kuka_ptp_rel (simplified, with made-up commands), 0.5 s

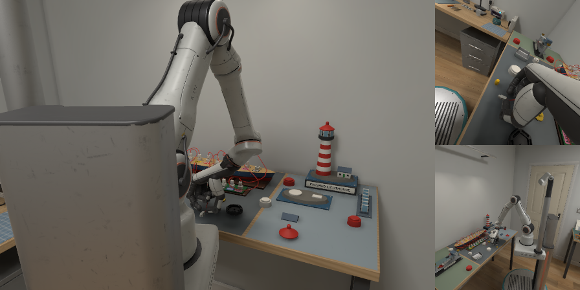R joints 25 27 125 -113 -60 70, 438 -28 7, -17 8 -98, 44 90 0, 6, tips 24 47 155, 25 86 157, 9 61 105, -14 57 94, -30 55 84. Torso joints 554. Base. Camera -491 -192 534, 95 11 -29, 11 -99 -2

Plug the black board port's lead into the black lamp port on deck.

PTP_REL {A1 -0.59, A2 0.88, A3 -1.01, A4 -2.42, A5 -1.63, A6 0.39}
